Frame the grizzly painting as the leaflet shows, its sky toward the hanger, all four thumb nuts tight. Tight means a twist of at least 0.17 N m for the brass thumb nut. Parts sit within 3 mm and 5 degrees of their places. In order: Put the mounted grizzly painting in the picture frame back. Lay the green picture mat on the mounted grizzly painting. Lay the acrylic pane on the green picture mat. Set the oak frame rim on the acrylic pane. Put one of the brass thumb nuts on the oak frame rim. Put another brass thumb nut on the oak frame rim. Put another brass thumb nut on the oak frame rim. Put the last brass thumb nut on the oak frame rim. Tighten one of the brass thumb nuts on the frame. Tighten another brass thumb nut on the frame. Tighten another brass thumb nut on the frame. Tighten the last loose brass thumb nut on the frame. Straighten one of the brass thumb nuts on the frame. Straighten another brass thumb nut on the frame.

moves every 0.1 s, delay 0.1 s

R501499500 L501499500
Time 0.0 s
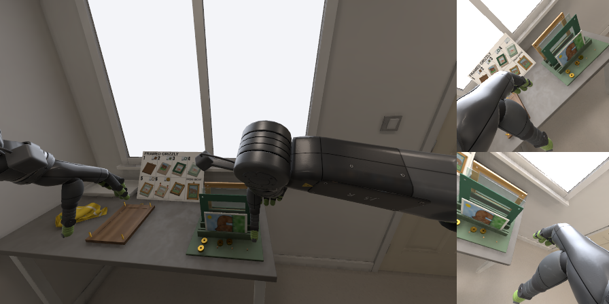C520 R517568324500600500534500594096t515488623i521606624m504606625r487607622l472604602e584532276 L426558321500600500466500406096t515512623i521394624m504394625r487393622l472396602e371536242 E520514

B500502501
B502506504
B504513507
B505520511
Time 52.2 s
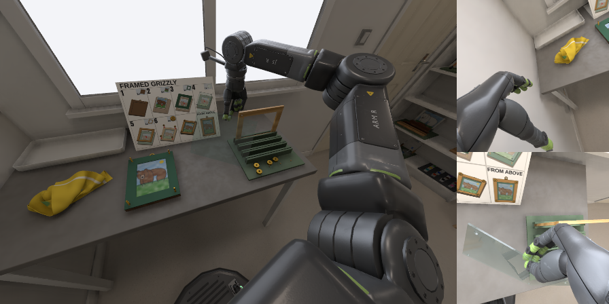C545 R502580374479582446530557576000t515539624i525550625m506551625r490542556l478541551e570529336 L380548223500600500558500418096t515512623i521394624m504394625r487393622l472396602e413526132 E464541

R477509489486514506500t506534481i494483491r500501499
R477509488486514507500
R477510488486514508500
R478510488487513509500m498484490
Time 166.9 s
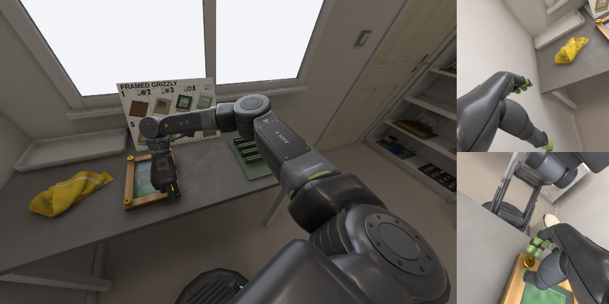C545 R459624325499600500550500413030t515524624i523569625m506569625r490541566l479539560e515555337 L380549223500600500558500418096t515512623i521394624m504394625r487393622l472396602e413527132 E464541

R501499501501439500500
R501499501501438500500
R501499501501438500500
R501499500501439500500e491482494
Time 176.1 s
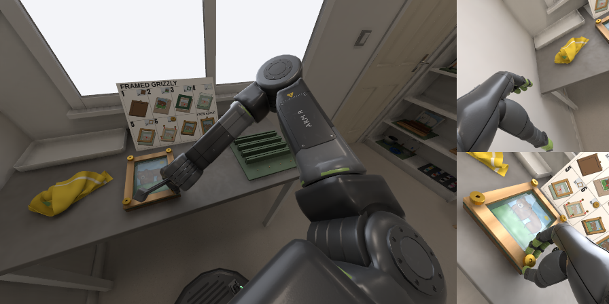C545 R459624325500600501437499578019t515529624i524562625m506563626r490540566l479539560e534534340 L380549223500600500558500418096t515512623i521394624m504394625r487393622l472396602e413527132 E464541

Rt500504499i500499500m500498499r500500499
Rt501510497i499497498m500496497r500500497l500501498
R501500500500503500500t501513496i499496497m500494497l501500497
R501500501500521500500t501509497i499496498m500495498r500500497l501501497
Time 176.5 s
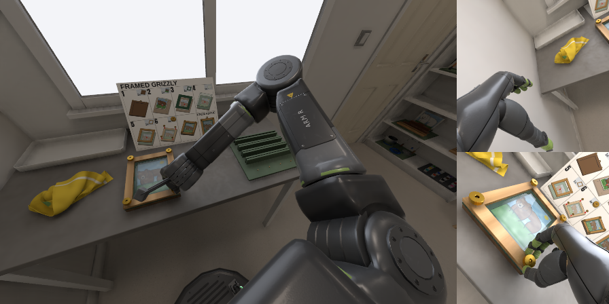C545 R459624325500600501438500579017t515530624i524562625m506563625r490540564l479539558e533534340 L380549223500600500558500418096t515512623i521394624m504394625r487393622l472396602e413527132 E464541

R501500501499542500500t501508498i499496499r500500497l501501497
R500499501500554500500r500500497
R500499501500558500500t501509498i499495499r500500497l500500498
R501500501500558500500t501511497m500494498r500500497l500500498e461515488
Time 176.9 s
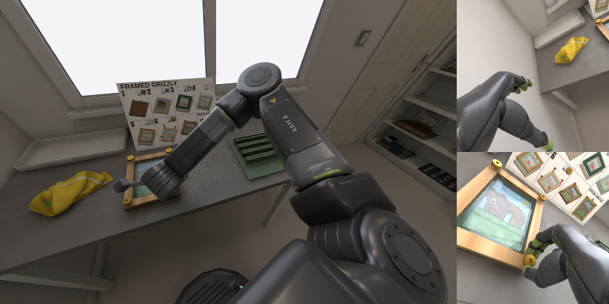C545 R459624325500600500500500600017t515530624i524561625m506563625r490540561l479540555e519539338 L380549223500600500558500419096t515512623i521394624m504394625r487393622l472396602e413527132 E464541

R501500501500558500500t502513497i499495499l500500498
R501499500500557499500r500501497l500501498
R501499500500558500500t502513496m499494498l500501498
R501500501500558500500i499494498e483513492
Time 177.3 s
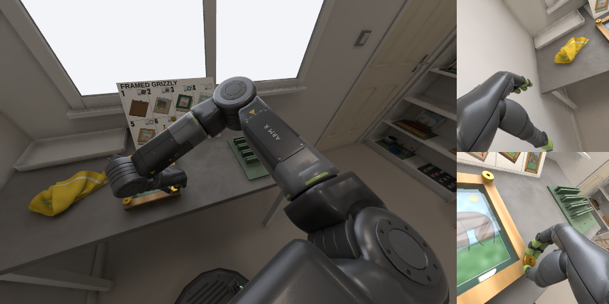C545 R460624325500600500573500568017t515530624i524561625m506563625r490541557l479541552e508547334 L380549223500600500558500418096t515512623i521394624m504394625r487393622l472396602e413527132 E464541

R501500501500557500500e485506492
R501499501500558500500r499501499l500501499
R501499500500558501500
R501499500500557501500
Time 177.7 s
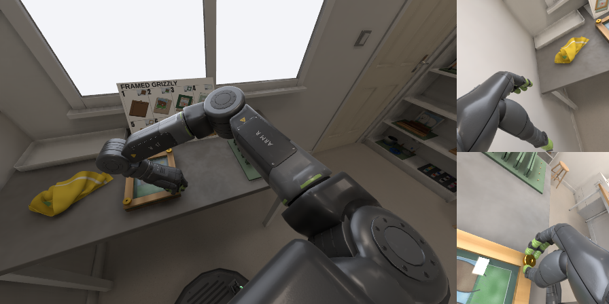C545 R460624325500600500600500494016t515531624i524561625m506562625r490542556l478542551e505551332 L380549223500600500558500419096t515512623i521394624m504394625r487393622l472396602e413527132 E464541

R501499501500557501500
R501499500500558500500
R501499500500558500500e528505513
R501499500500557501500
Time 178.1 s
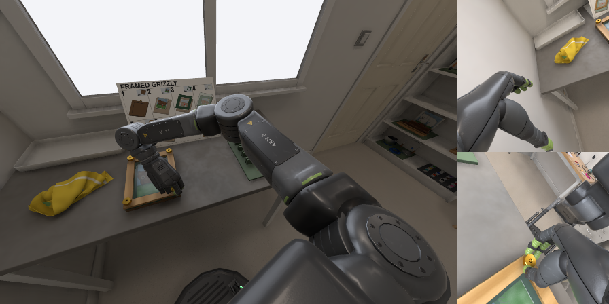C545 R459624325501600501564500424016t515531624i524561625m506562625r490542556l478542551e513555336 L380549223500600500558500418096t515512623i521394624m504394625r487393622l472396602e413527132 E464541

R501499500500557501500
R501499500500558501500
R501499500500558501500
R501499500500558501500
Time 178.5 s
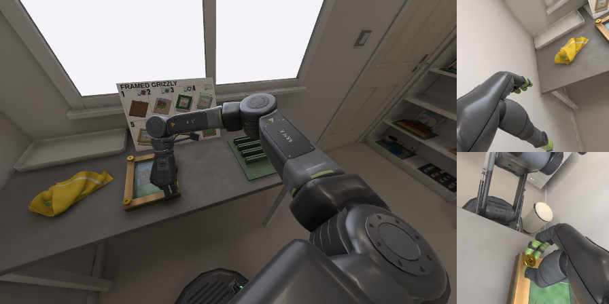C545 R459624325501600501490501401016t515531624i524561625m506562625r490542556l478542551e531555342 L380549223500600500558500418096t515512623i521394624m504394625r487393622l472396602e413527132 E464541

R501499501500558501500
R501499501500554501500
R501499501500549501500
R500499500500538501500
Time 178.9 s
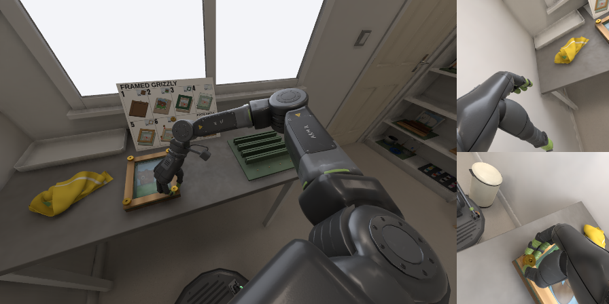C545 R459624325501600500424501436016t515531624i524561625m506562625r490542556l478542551e548550343 L380549223500600500558500418096t515512623i521394624m504394625r487393622l472396602e413527132 E464541

R500499500500521501500
hold
hold
hold
